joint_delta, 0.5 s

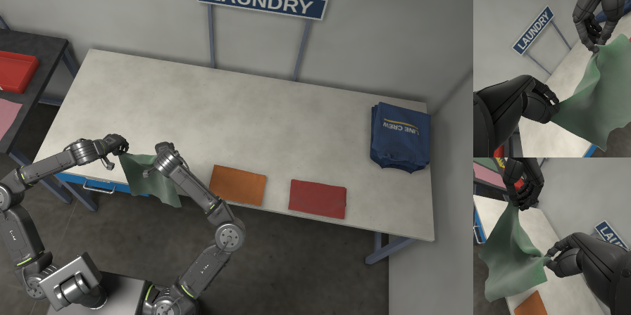R joints 121 36 -89 92 95 -71 31, 550 -73 1283, 8 4 -100, 86 50 9, 0, tips 13 42 101, 22 52 106, 3 41 102, -11 42 103, -23 43 92. L joints 129 35 -99 94 94 -70 45, 551 82 1282, 8 -2 -100, -95 31 -9, 0, tips 15 -37 101, 19 -51 106, 3 -49 104, -10 -44 103, -23 -45 92. Torso joints 755. Base. Camera 8 -414 2467, 45 6 -89, 17 -98 2

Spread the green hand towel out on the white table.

R500500500500500500499500t503519489i495481492m500498499r500500500 L500500500500500500500499t501481490i498518493m501506497r500500500l500500500 B500500500
